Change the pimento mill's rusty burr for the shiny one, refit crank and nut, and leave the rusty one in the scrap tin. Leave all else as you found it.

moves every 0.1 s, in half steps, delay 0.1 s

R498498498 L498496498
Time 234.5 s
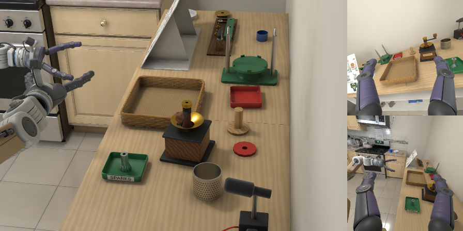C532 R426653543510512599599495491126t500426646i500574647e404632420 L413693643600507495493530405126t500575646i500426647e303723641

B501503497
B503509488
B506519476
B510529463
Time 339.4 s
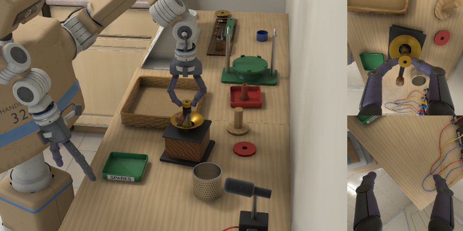C532 R431705521529596495567476430126t500426646i500574647e367616497 L501709603500600499596500471024t500520646i500480646e473628651

L497496504500616498500t500484494i500524490e503502494
L497496504500616498500i500523491
L499498504500616500500t500485494i500521491e503504492
L499496504500616498500t500486495i500520492
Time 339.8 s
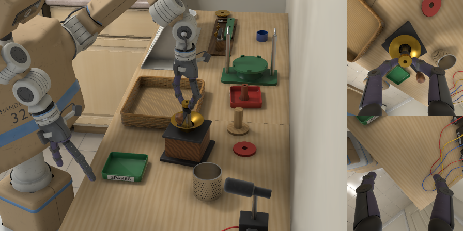C532 R431705521529596495567476430126t500426646i500574647e367616497 L501709603500600499543499410024t500521646i500480646e473627651

L499496504500616498500e503504494
L500496502500618498500i500519493
L500498502500618500500e503504492
L500496502500618500500
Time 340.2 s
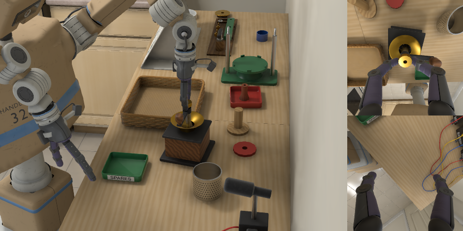C532 R431705521529596495567476430126t500426646i500574647e367616497 L501709603500600500464500407024t500521646i500480646e473627651

L500498502500616500500t500487495i500518493e505506495
L500496500500616498500
L498496500500612498500t500491497i500513496
L498496500500574500500t500497499i500505499
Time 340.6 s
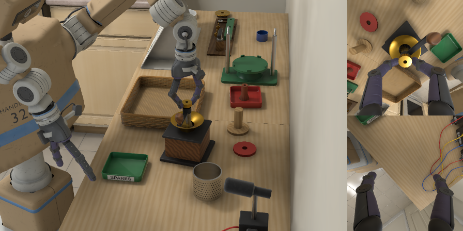C532 R431705521529596495567476430126t500426646i500574647e367616497 L501709603500600500408500461024t500521646i500480646e472626650

L498496500500528500500t500501500i500499500
L498498500498464500500t500503500i500497500
L496498499498414500500t500505500i500495500
L498498502500386500500t500507500i500493500
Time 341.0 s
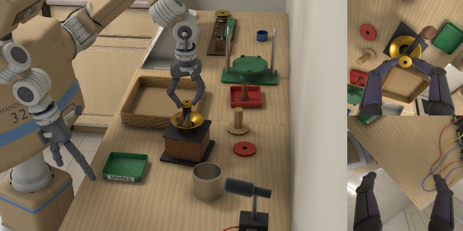C532 R431705521529596495567476430126t500426646i500574647e367616497 L501709603500600499414500449031t500524646i500477647e473627651

L498498502502380500500t500505500
L498498502500380500500
L496498501500380500500e507508497
L496498501500384500500
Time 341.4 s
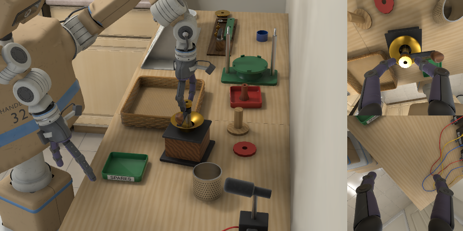C532 R431705521529596495567476430126t500426646i500574647e367616497 L501709603500600500481500402041t500529646i500471647e475630652

L496496501500384500500e499500494
L498498502500380500500
L498496502500380500500e497496493
L498498500500382502500
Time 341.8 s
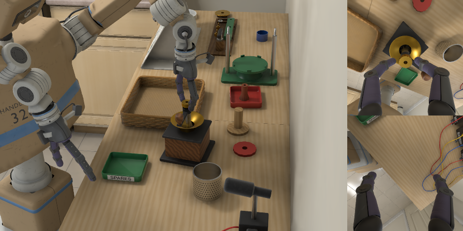C532 R431705521529596495567476430126t500426646i500574647e367616497 L501709603500600500558500419041t500529646i500471647e475630652

L496496499500380500500e497496493
L496498501500384500500
L498496502500384500500e497496493
L498498502500382502500
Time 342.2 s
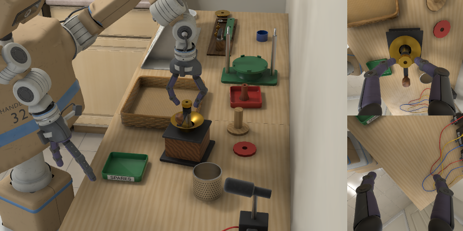C532 R431705521529596495567476430126t500426646i500574647e367616497 L501709603500600500599500488041t500529646i500471647e475630652

L498498502500380500500e499500494
L496498499500384500500
L496498499500382500500e499498494
L498498502500380500500
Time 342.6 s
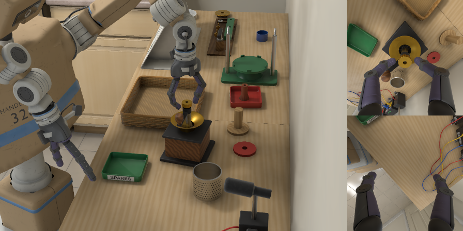C532 R431705521529596495567476430126t500426646i500574647e367616497 L501709603500600500575500566041t500529646i500471647e476630652

L498496502500382500500e497498493
L498498502500382502500e499500494
L496496499500382500500e497498493
L496498499500384500500e501502494
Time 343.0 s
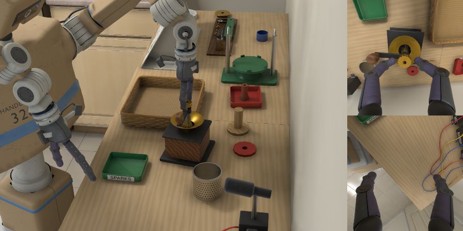C532 R431705521529596495567476430126t500426646i500574647e367616497 L501709603500600500512500599041t500529646i500471647e475630651

L498498502500384500500t500495500i500505500e503504496
L498498502500382500500e501500496
L498498502500390500500t500495500i500505500e501500496
L496498499500426500500t500495500i500505500
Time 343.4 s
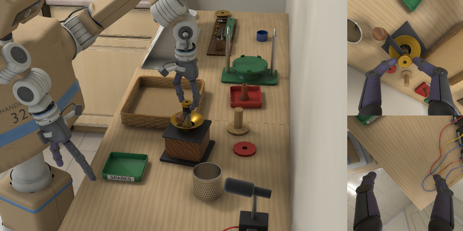C532 R431705521529596495567476430126t500426646i500574647e367616497 L501709603500600500429500571032t500524646i500475647e475630651

L498496500t500499500i500501500
Lt500490497i500515495
Lt500480492i500529487
L496498501500508500500t500475489i500536482
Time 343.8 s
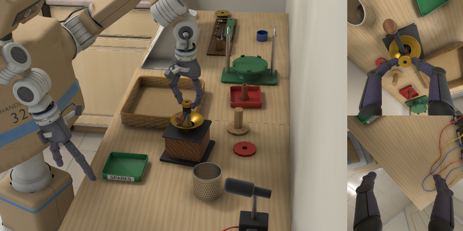C532 R431705521529596495567476430126t500426646i500574647e367616497 L501709603500600500420500561024t500521645i500480646e475630651

L496498501500546500500i500533484
L496496501500588500500t500478491i500532485
L496496501500612500500t500480491i500530486e487484492
L496496501500618500500t500481492i500529487
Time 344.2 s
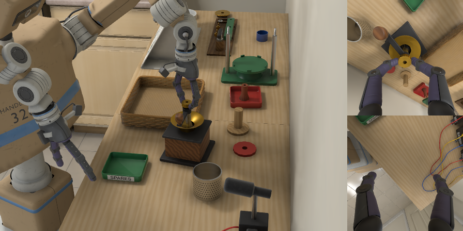C532 R431705521529596495567476430126t500426646i500574647e367616497 L501710603500600500460500592023t500519645i500480646e474628651

L496496501498618500500t500482493i500528488e495494495
L496496501498618500500t500483493i500527488e500502498
L496496501500618498500i500527489
L496496501500618498500t500484493i500526489e501502494
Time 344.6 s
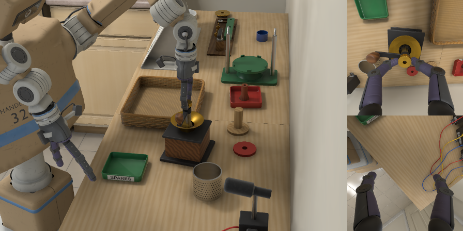C532 R431705521529596495567476430126t500426646i500574647e367616497 L501710603500600500540500592023t500519645i500480646e473627651

L496496501500618500500t500484494
L496498501500618500500i500525490e507508495
L496498501500616498500t500484494
L495498503500616500500i500524490e505504495
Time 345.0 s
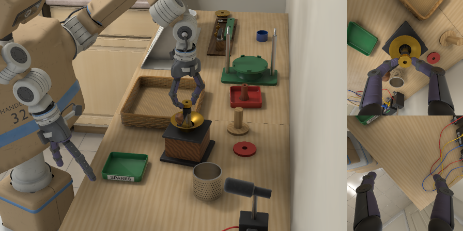C532 R431705521529596495567476430126t500426646i500574647e367616497 L501710603500600499595500533023t500520645i500480646e473627651

L497496504500618500500t500485494i500523491
L497498504500616500500i500521491e503504494
L497498504500618498500t500486495i500521492e503504494
L497498504500618498500i500520492e505506495
